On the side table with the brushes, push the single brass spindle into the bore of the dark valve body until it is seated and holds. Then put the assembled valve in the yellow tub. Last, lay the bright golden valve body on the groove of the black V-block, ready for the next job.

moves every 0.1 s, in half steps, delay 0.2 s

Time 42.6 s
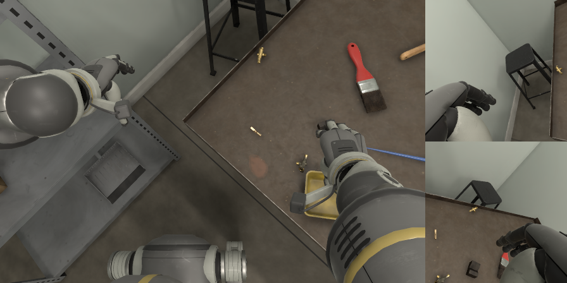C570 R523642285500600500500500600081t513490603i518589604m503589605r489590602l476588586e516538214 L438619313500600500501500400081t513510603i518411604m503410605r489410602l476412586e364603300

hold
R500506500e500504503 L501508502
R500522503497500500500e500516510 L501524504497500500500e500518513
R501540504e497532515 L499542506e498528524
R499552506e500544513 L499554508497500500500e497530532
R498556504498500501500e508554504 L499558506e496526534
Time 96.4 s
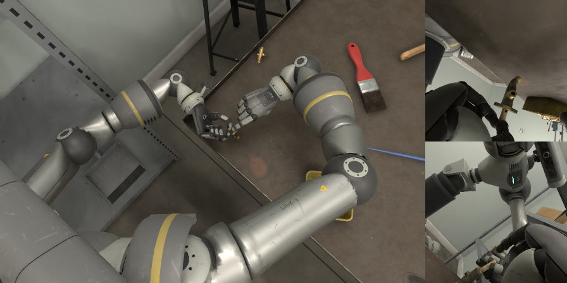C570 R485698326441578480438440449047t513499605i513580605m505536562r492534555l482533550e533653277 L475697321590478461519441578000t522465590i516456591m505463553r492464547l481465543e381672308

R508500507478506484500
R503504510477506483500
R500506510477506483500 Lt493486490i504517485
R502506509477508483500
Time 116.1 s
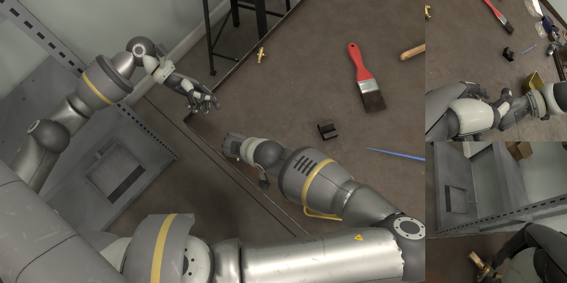C570 R478716315506592539402499517002t513527604i515547605m505537554r492534549l482534544e546637249 L457679329529514405430435470017t552433578i518392593m503416607r488442599l479459579e367666313

Lt497503503i495518514m499518510r502501501l500494496
Lt496518510i492544521m499560511r503536516l501512508
Lt487531511i494564516m501578486r505572501l509548509
Lt477538503i498557505m502563463r506574470l514564484
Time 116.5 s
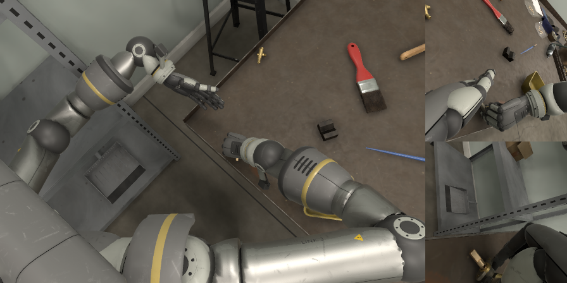C570 R478716315506592539402499517003t513527604i513547605m505538553r491535548l482535543e546637249 L457679329529514405430435470020t549413562i522385588m504377592r485382586l466401576e367666313

Rr500501499 Lt477531496i500534498m503529464r504546455l512550466
Lt483521495l508519467
Lt493510497i500502499m500502494l503502485
Lt495504498i500503499m500500496
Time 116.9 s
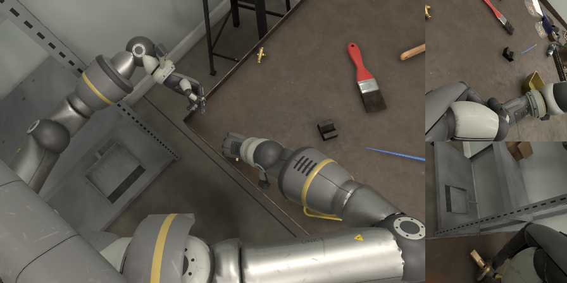C570 R478716315507592539402500517003t513527604i513547605m505538552r492535547l482535543e546637249 L457679329529514405430435469000t527452572i514455606m505462571r491465568l479466566e367666313

R503496500 L500500500502500499500i500503499l500500498
R505488504496502501500 L503500500506502498500t499501499i500501500l500500499
R508482507491502502500 L503498500511504494500t499500499
R508482507488502504500 L503498500513506490500
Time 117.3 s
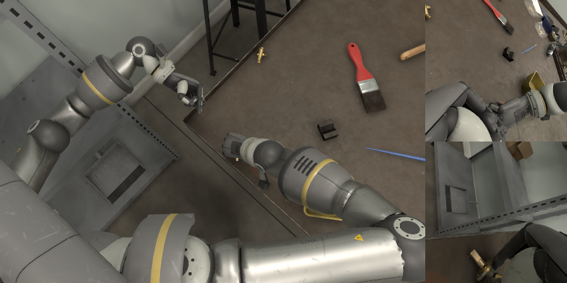C570 R478716315507592539402500517003t513527604i513547605m505538552r492536547l482535543e546637248 L457679329529514405430436469000t519462568i514460605m505463563r492466556l481468551e367666313

R508484507483502508500 L502498499516508488500t499500500
R509486508479504509500 L504498499520508487500
R509488508478504507500 L504498499522508486500
R509490508476504508500 L504498499522510483500e498496501
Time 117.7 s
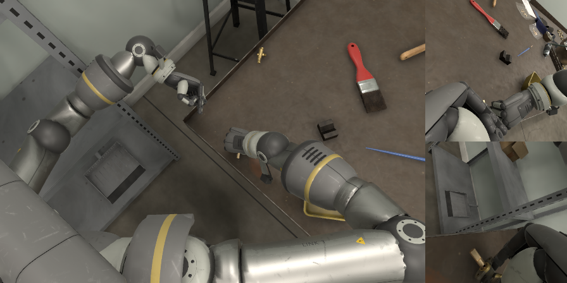C570 R480713316504595530402498519003t514527604i513547605m505538552r492536547l482535543e546636248 L457679329526522406425443466000t518463567i514460605m505463563r492466556l481467550e367666313

R507492510475504510500 L504498499524512482500
R507494510475506510500 L504496499525512483500
R507494510475506510500 L506498498525510483500
R507492510475504510500e495498524 L504496499525510483500
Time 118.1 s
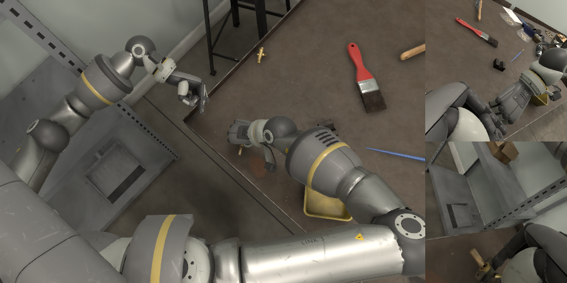C570 R481711317499599513403496523003t514527604i513547605m505538552r492536547l482535543e546636251 L458678329522535409416459464000t518463568i514460605m505463563r492466556l481467550e367665313

R507492510476504508500 L504496499524510482500
R507492510476504508500 L504496499524510482500
R508494507475504510500 L503500498525510483500
R507496510475506510500 L504498499527512482500
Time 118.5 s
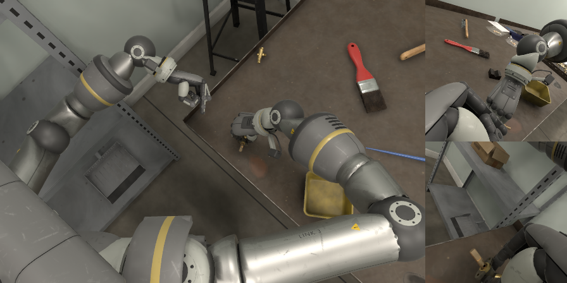C570 R482709319493600496404494527003t514527604i513547605m505538552r492536547l482535543e545636256 L459678329521547414410475464000t518463568i514460605m505463563r492466556l481467550e367666312

R507496510473506508500 L503496498525512483500
R506498508475504510500 L503496498525510483500
R505500506475504510500 L503498498524510482500
R505502506476504508500 L503498498524510482500
